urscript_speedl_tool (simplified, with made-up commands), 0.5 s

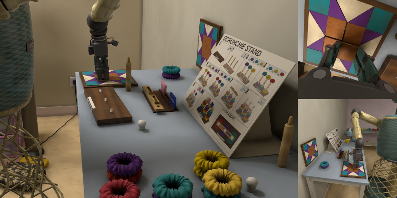R -192 431 1421, 5 99 9, 28 7 -96, 49. Base. Camera 474, 1 36 93, 100 -3 0

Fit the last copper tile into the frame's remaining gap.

speedl(in_tool([-0.005, 0.007, 0.006, -0.05, -0.04, 0.00]), a=5)
rq_move(151)
set_base([0.000, 0.000, 0.000])
